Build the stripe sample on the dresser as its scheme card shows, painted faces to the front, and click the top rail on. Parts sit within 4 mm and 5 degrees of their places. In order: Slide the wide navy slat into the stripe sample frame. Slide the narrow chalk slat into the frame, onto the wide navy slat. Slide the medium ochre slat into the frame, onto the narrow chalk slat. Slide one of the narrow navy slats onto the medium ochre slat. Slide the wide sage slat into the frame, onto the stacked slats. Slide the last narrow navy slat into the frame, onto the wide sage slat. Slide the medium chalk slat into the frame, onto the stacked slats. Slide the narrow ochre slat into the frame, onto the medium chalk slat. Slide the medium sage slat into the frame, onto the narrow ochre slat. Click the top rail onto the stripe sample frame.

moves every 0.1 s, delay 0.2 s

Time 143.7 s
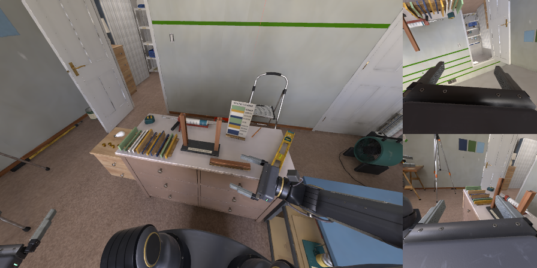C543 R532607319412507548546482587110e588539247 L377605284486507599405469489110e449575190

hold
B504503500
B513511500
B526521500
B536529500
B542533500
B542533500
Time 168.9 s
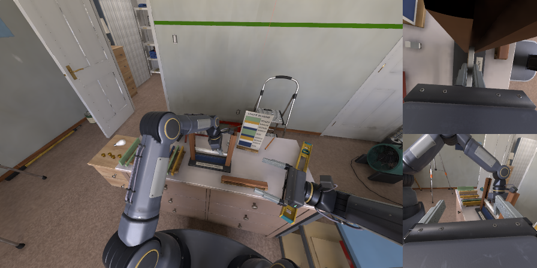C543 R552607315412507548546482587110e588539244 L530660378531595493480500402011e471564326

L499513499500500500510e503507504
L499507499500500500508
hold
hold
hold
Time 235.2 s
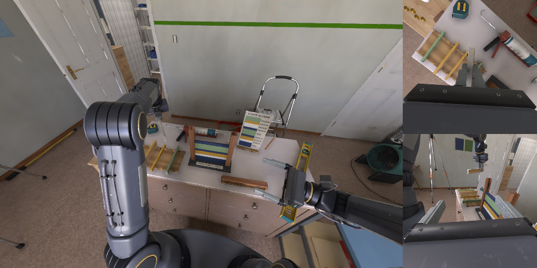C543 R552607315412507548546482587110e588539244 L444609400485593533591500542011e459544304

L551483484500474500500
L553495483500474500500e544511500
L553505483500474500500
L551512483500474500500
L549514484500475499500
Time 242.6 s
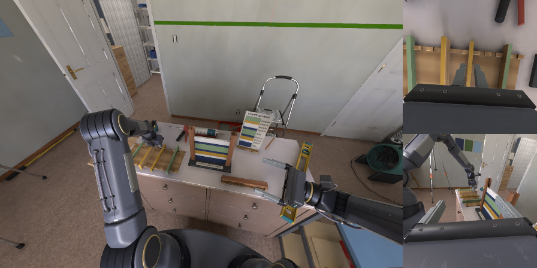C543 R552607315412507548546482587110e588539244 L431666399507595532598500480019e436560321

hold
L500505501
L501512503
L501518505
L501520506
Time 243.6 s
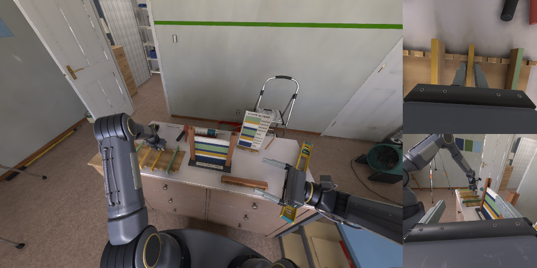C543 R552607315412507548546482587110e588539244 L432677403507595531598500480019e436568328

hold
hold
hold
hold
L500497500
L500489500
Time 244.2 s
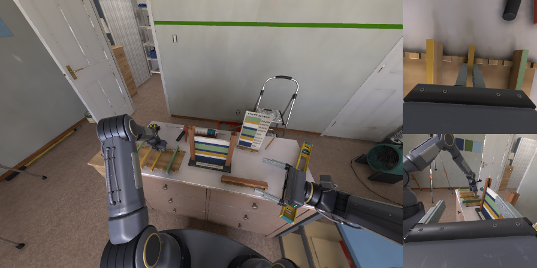C543 R552607315412507548546482587110e588539244 L433681404507594532598500480011e436570329

L500479499
L501466498500501500500e508482489
L505456498500503500500e509477484
L515448496500507501500e507474479
L525445492499511501500e506473476
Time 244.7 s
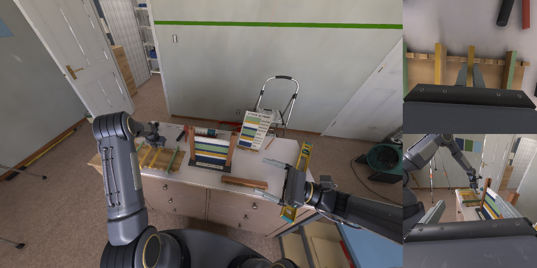C543 R552607315412507548546482587110e588539244 L433671404507594532598500479011e437566326

L533445490499515500500e506475476
L535449490500516500500
L536449490500516500500
L536449490500516500500
L537447490500517499500
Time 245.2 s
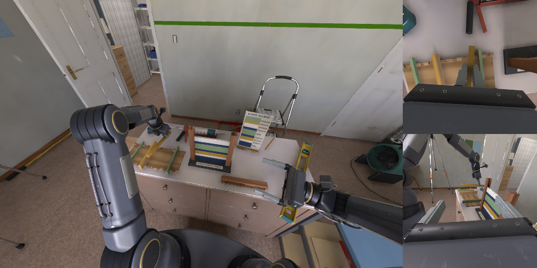C543 R552607315412507548546482587110e588539244 L448642400513594530590501457011e441552314

L536449490499517500500
L537450489499518500500
L540452488500518500500
L544457487500520500500
L550462486500523500500
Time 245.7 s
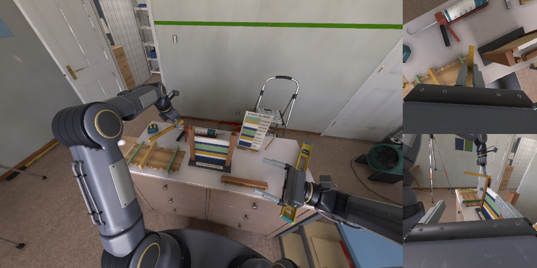C543 R552607315412507548546482587110e588539244 L468615395522595523572500431011e443546305

L553474485500524499500
L554484484500525499500
L556495483500527500500
L556504483500526500500
L556511483500526499500
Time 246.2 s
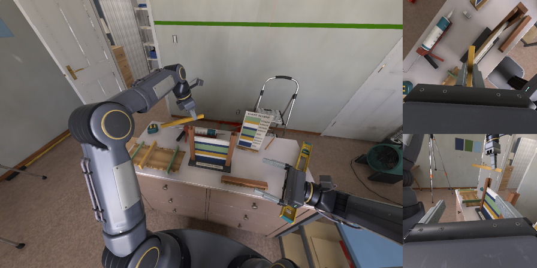C543 R552607315412507548546482587110e588539244 L495600387530595512536500407011e449545306

L554514484500525499500
L547513486500522500500
L538511487500519500500
L527508490500514500500
L518505494500509500500
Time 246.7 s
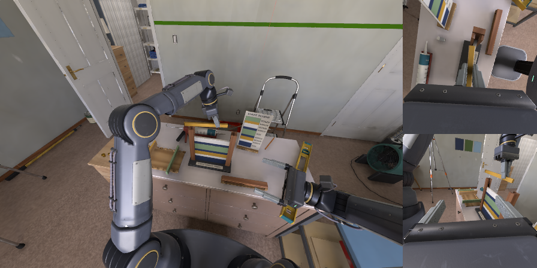C543 R552607315412507548546482587110e588539244 L523607380532595497491500400011e461551315

L508502497
hold
L499499499500500499500
hold
L499500499
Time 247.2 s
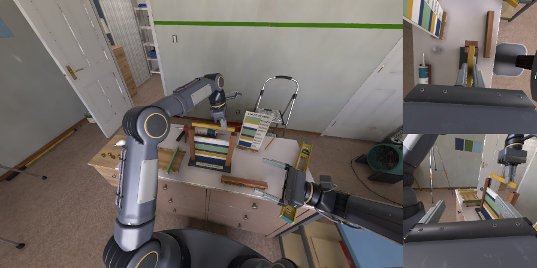C543 R552607315412507548546482587110e588539244 L530609378531595494480500402011e466554318

L499505499
L498511499
L498514499
L499514499
L499516499
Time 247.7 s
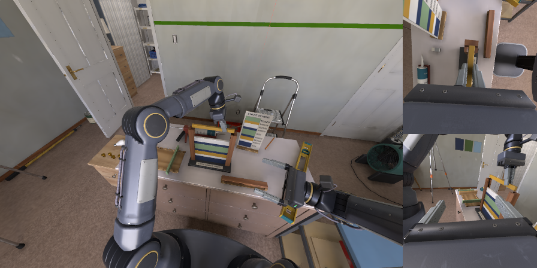C543 R552607315412507548546482587110e588539244 L530612378532595493480500402011e465554318

L499519499e501501501
L499523500e501503502
L499524499e500504503
L499520499500500499500e500504503
L499513499500500499510e500502503
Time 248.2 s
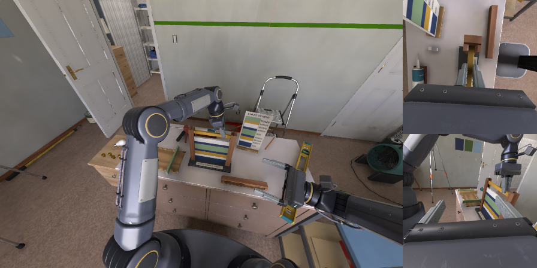C543 R552607315412507548546482587110e588539244 L530623378532595493480500402011e465555319

L499507499500500500508
hold
hold
L500500499
hold
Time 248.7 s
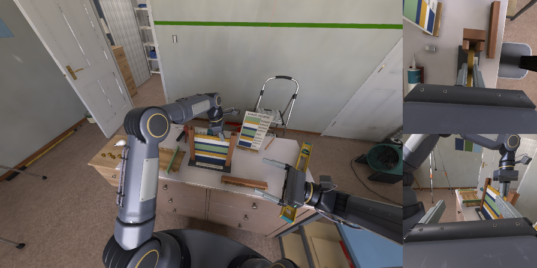C543 R552608315412507548546482587110e588539244 L530628378532594493480500402016e465556320

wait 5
L498499499
hold
hold
hold
L499489499
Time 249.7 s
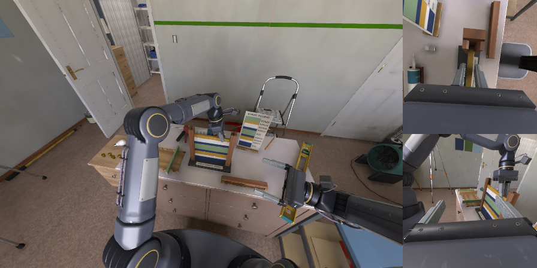C543 R552607315412507548546482587110e588539244 L530628378533594493480500402019e465556320

L499478499
L498464499
L496456500500498500500
L486455503501493500500
L474465505500487500500
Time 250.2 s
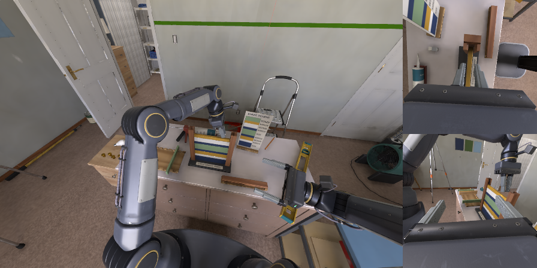C543 R552607315412507548546482587110e588539244 L529617378533594493480500402019e465555318

L461478508500480499500
L453491510500476499500
L449498511500474500500
L449500511500474500500
L447500511501473500500
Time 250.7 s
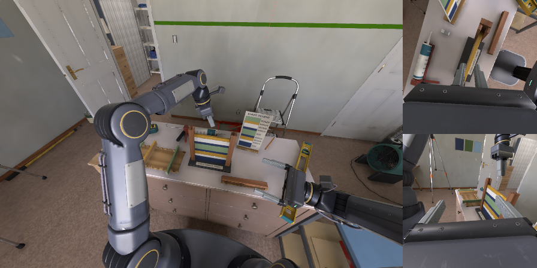C543 R552607315412507548546482587110e588539244 L512605382534594505512500401019e456548311

L448500511501473500500
L449503511500473500500
L449508511500473499500
L452517510500474499500
L453527509500473500500
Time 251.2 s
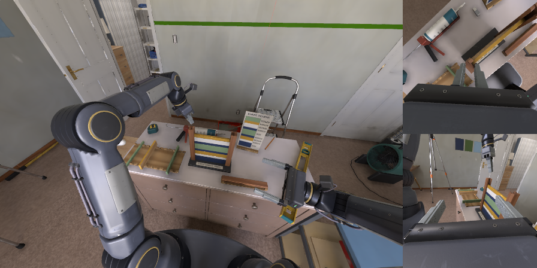C543 R552607315412507548546482587110e588539244 L485606388528594521559500419019e446543302

L459539508500475500500
L465550507501477500500
L474559504501480500500
L483561502500484500500
L489562501500487500500
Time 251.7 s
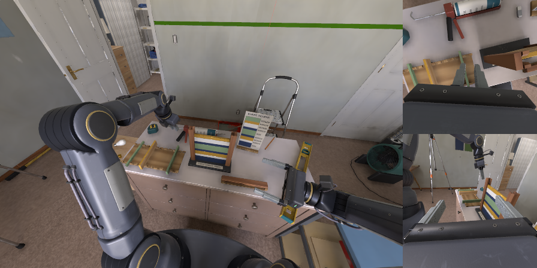C543 R552607315412507548546482587110e588539244 L463626393517594531589500453019e442543301

L491562501500488501500
L492555500500490500500
L493547500501491500500
L495533500501493500500
L498521500500496500500
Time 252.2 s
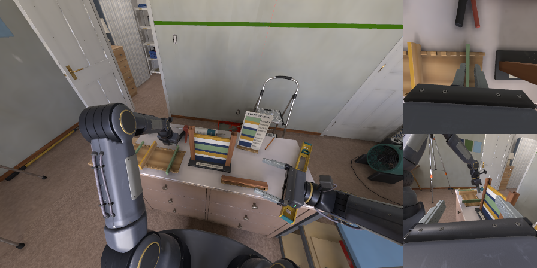C543 R552607315412507548546482587110e588539244 L457658394509594534597500475019e446551314

L499509500
hold
L500499499
hold
L500500499
L500505501
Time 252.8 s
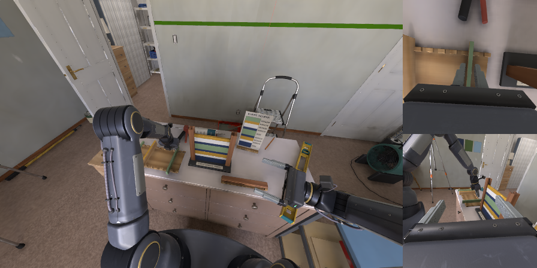C543 R552607315412507548546482587110e588539244 L456666394507594535598500480019e448555319

L501511504
L502517506
L502520506
L501521507
L501518507
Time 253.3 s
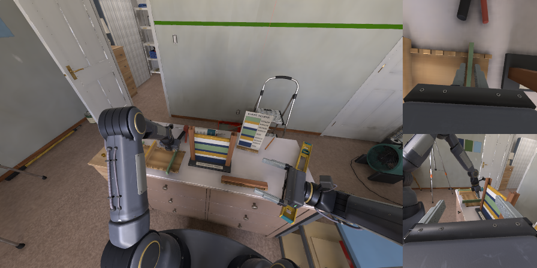C543 R552607315412507548546482587110e588539244 L457671396507594534598500480019e448558322

L501515505
L501510503501499500481
L500506501
L500501500500500500500
hold
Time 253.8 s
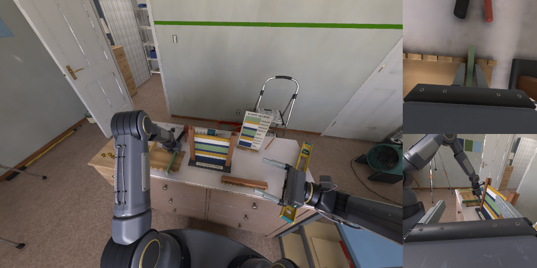C543 R552607315412507548546482587110e588539244 L458680399507594535598500480019e449565328

hold
hold
L500498499
L500490499
L500479499
L500464499500501500500e504481484
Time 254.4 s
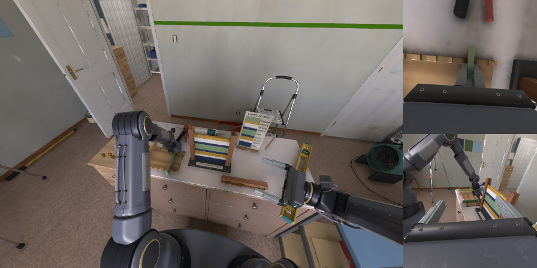C543 R552607315412507548546482587110e588539244 L458681399507594535598500480011e449566329

L501452499500503500500e502476478
L504442498500509500500e494475473
L507438497500514501500e487477473
L510435496500518500500e485480473
L511434496500520500500
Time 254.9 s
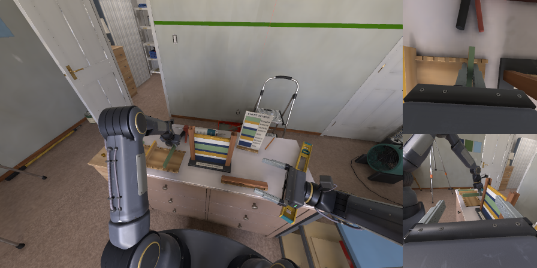C543 R552607315412507548546482587110e588539244 L458660399509593534597500474011e449555319

L512435496500522500500
L513435495500522500500
L517439493499523500500
L523442492499524500500
L532449490500526500500
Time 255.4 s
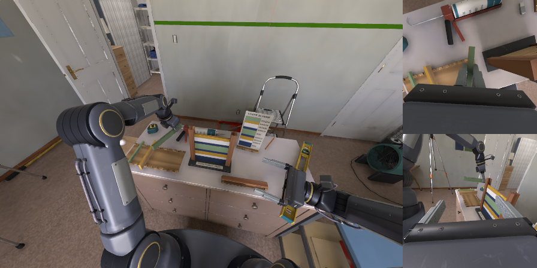C543 R552607315412507548546482587110e588539244 L465626397520593529581501441011e442547306

L539460487500526500500
L548472484500527500500
L553485483500527500500
L559496481500526500500
L560506481500524500500
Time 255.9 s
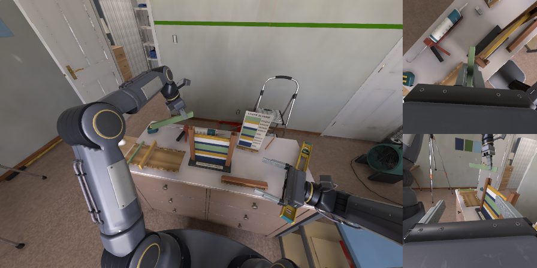C543 R552607315412507548546482587110e588539244 L483602392531594516545501411011e444546307

L561511480500523500500
L559513481500522499500
L554512482500520499500
L544510485500517500500
L533507489500513500500
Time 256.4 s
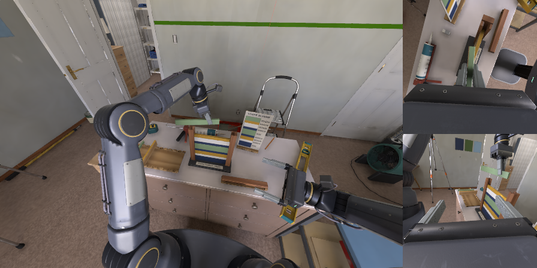C543 R552607315412507548546482587110e588539244 L512604383534594502505501400011e456550313

L520504493500508500500
L509501496
hold
hold
hold
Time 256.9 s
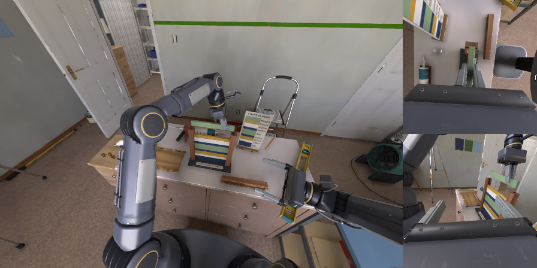C543 R552607315412507548546482587110e588539244 L531608378534594494481500402011e464554318

hold
L499506499500501500500
L499513499500501499500
L499516499
L499514499
L499517499
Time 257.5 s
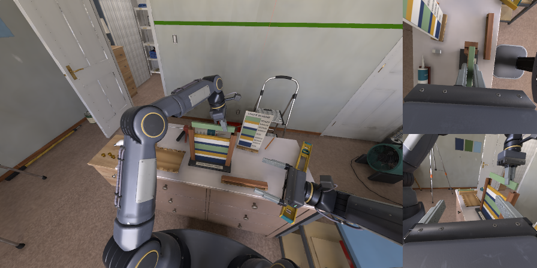C543 R552607315412507548546482587110e588539244 L531611378535594493480500402011e464554318

L499521499
L499518499
L499514499500500500510
L499508499500500500508
L499503499
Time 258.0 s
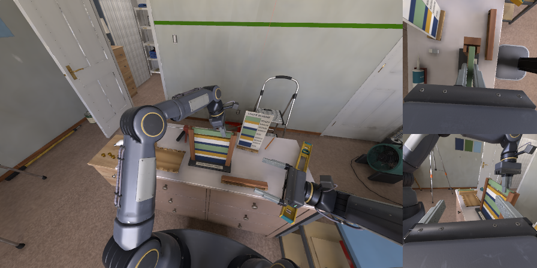C543 R552607315412507548546482587110e588539244 L531621377535593493480500402011e463556320

hold
hold
hold
hold
hold
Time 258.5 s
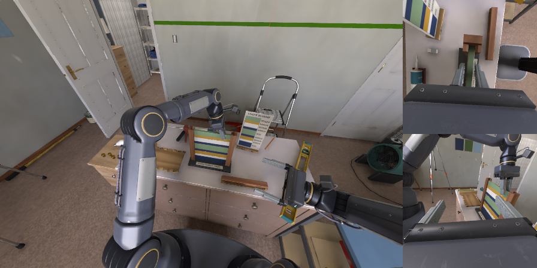C543 R552607315412507548546482587110e588539244 L531623378535593493480500402020e463556320

hold
R498506500497497497460 L499490499
R498515501492494494460 L498480499500500500540
R497525502488491490460 L493471498500498500540
R498534504484489486500 L483468496500496500540
R501542506481488481460 L466471493500492500540
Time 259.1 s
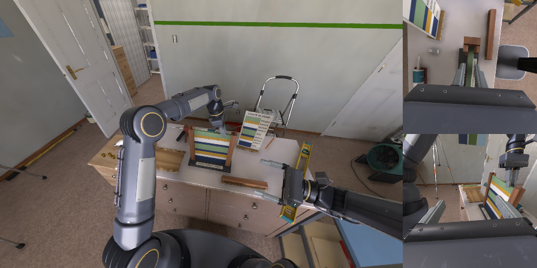C543 R551610315411513543541485590110e588540245 L531619377535593493480500402019e463555319

R505549510480488475464 L451477490500488500527e470477471
R511549516482490471500 L443482488500485500500
R517547522485492468500 L440485487500484500500
R521541530490495466500 L440488488499484501500
R522534536494497466500 L440491488499484501500
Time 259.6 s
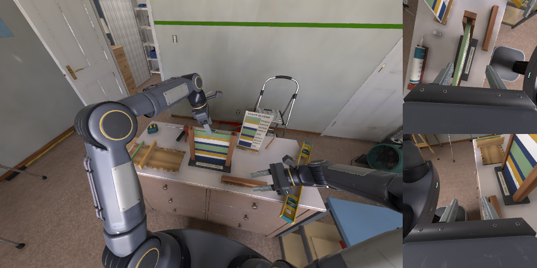C543 R555636321421561511519506598046e591543260 L508605373536593501500501400070e450545307

R520523538499499471500 L439494488500483501500
R516515535502500476500 L438496487500482501500
R510514525503500484500 L440498487500482500500
R506519516503500490500 L440501488500482500500
R503526507501500495500 L449502489499484501500
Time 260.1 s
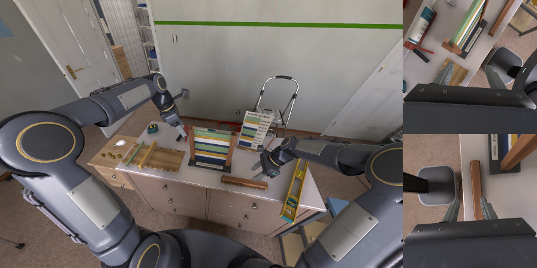C543 R565650340462592504518503598046e584545276 L476602367533594511532500405070e435539287

R501531502 L457502490499487501500
R501528500 L469501493500491501500
R500519498501500500500 L479500495500493501500
R500508498 L490500497
hold
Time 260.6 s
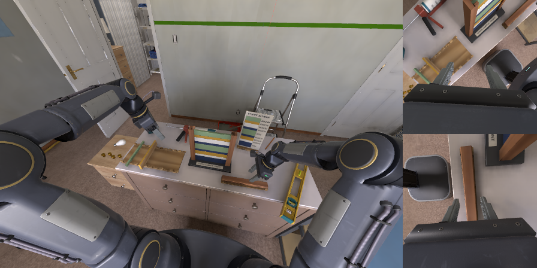C543 R566664343468595505517501598046e582551286 L453603362529594519554500416070e429538274

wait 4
L501499499
hold
L501499499
R500500499
hold
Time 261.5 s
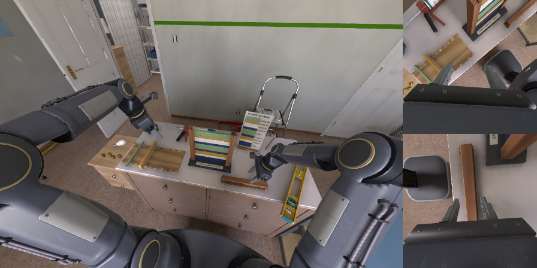C543 R566665343468595506517500599046e583551287 L452603362528594519555500417070e429538273

R500501499
R498505500
R496511500
R494519500
R492524500
R491525500
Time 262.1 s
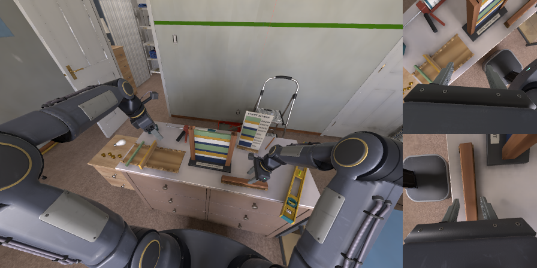C543 R565669344468595506517500599046e583553289 L452603362528594519555500417070e429538273

R492522501
R494518500
R496512500500500500472
R498505499
hold
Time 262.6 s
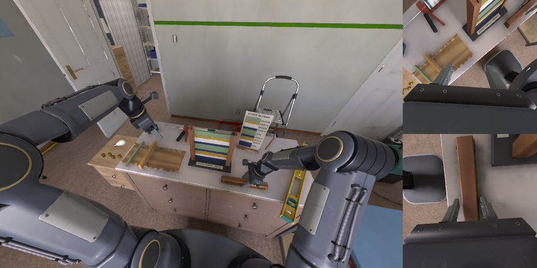C543 R561681344468595506517500599046e583559297 L452603362528594519555500417070e429538273

R500500499
hold
hold
R500498499
R500491500
R500481500
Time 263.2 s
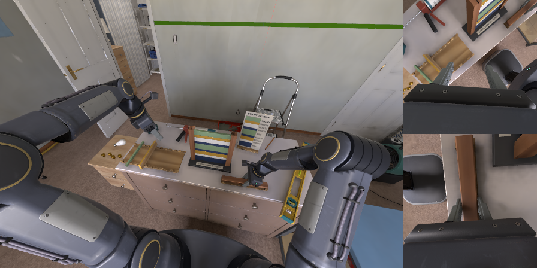C543 R560682344468595506517500599031e582560298 L452603362528594519555500417070e429538273

R499469500
R497458501
R494448504
R491443507
R489441508
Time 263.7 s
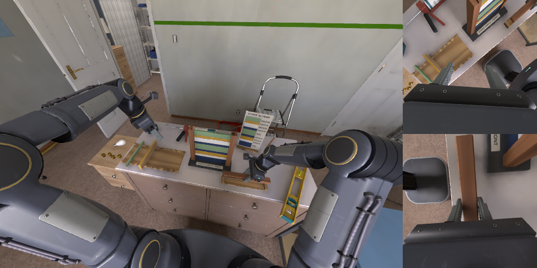C543 R560667345468595506517500598031e580553291 L452603362528594519555500417070e429538273

R488441509500501500500
R488440509
R488441509
R487442510
R485442512
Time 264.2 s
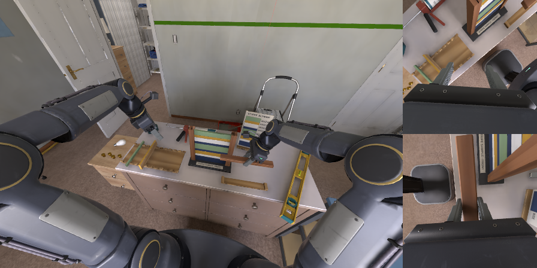C543 R554635350468595506518500598031e575543278 L452603362528594519555500417070e429538273

R479446516
R473454521500501500500
R464468527
R457481533
R453496536
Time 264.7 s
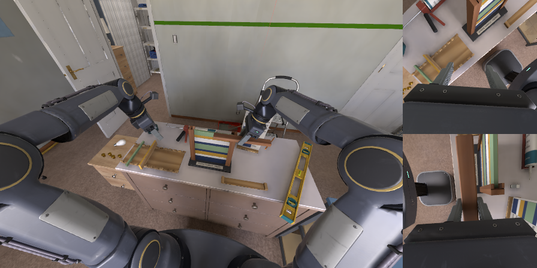C543 R542608359468595506519500598031e569541277 L452603362528594519555500417070e429538273

R456506534
R460508530
R468507525501501501500
R477505518
R485503512
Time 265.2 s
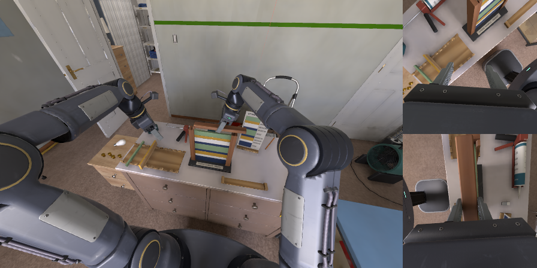C543 R520608376469595506519501598031e555551294 L452603362528594519555500417070e429538273

R494501505
R499500500500500500500
hold
hold
hold
hold
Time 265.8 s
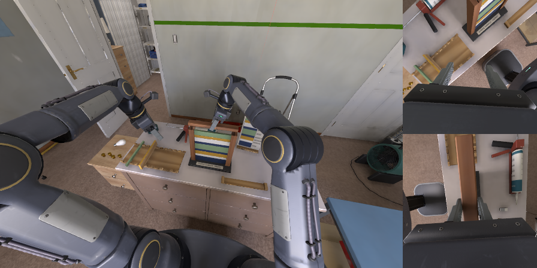C543 R514609381468595506520500598031e550557301 L452603362528594519555500417070e429538273

hold
R502499498
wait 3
R501505499
R501512498
R501514498
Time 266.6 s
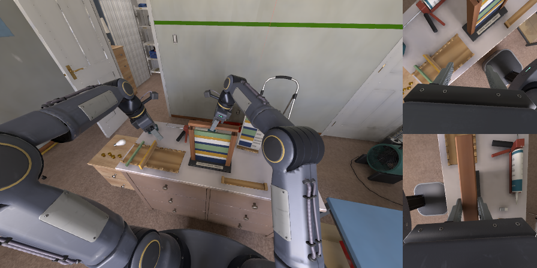C543 R514610381468595506520500598031e550556301 L452603362528594519555500417070e429538273

R501511499501500500500
R501510499
R501509498
R501512498
R501515498
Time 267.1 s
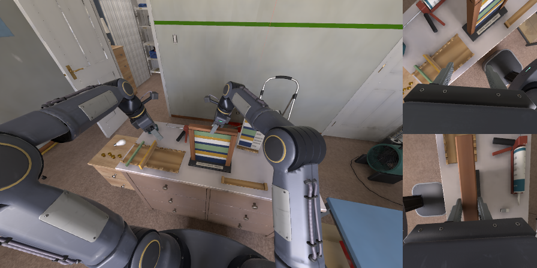C543 R514616381468594507520499598031e551556300 L452603362528594519555500417070e429538273

R501515499
hold
hold
hold
R501509498
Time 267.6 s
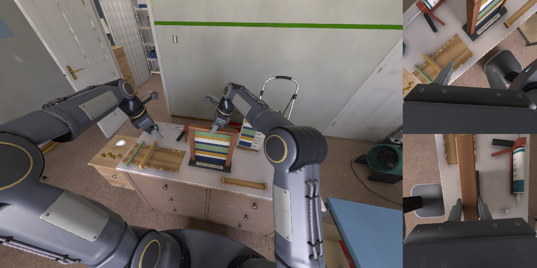C543 R514616382467594508520499598031e551556301 L452603362528594519555500417070e429538274

R501505498
R501501498
R501498498
R501497499
hold
hold
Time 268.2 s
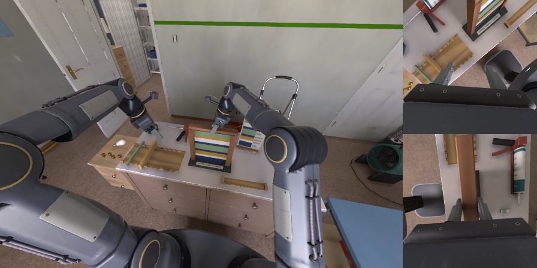C543 R514616381467594507520499598031e551556300 L452603362528594519555500417070e429538273

hold
R501498499500500499515
R501499499
hold
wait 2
R501500498
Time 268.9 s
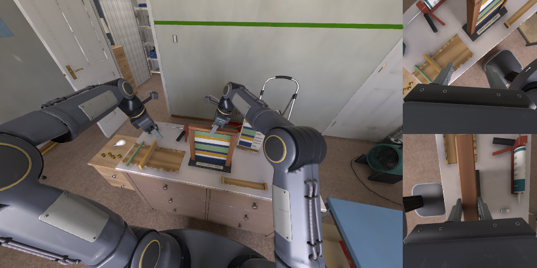C543 R514616381468594507520499598038e551556300 L452603362528594519555500417070e429538273

hold
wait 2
R504490498
R508480496500500501524
R513470492500502501500
R518466485500504500500
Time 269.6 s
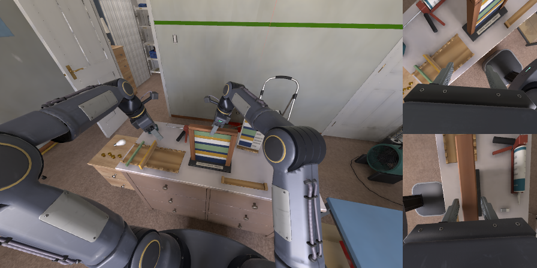C543 R515615381469595507520500598046e551556300 L452603362528594519555500417070e429538273

R524472471500509500500
R528483456500514500500
R531490448500517500500
R532493445500518500500
R529495450499517500500
